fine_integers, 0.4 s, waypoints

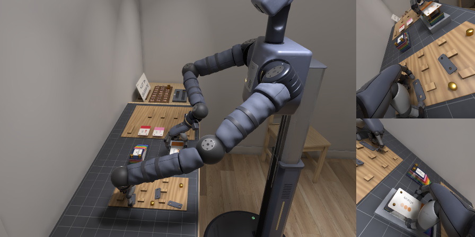R 429 19 87, 0 0 -100, 100 -5 0, 55, tips 15 12 125, 24 81 125, 6 82 125, -10 41 60, -21 40 54. L 600 287 21, 0 1 -100, -14 99 1, 41, tips 15 -8 117, 15 -85 118, 6 -43 74, -10 -40 66, -22 -39 59. Base. Camera 390 1066 802, 3 -88 -47, -100 -3 0
42942,1869,8717,22747,21622,27,5489,1542,1150,12471,2357,8127,12547,593,8152,12530,-955,4106,6027,-2101,4042,5414,60007,28691,2052,-2236,31294,91,4118,1549,-803,11698,1478,-8514,11775,606,-4328,7403,-967,-3984,6576,-2166,-3888,5922,0,0,0

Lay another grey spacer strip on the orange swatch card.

43088,1895,8160,22667,21738,-47,3996,1486,1665,12449,2328,7902,12534,589,7918,12500,-967,4121,6025,-2063,4042,5392,59884,28753,1333,-2220,31350,36,3251,1485,-1417,11044,1589,-8063,11213,608,-4329,7414,-967,-3984,6586,-2149,-3890,5929,4,0,-5
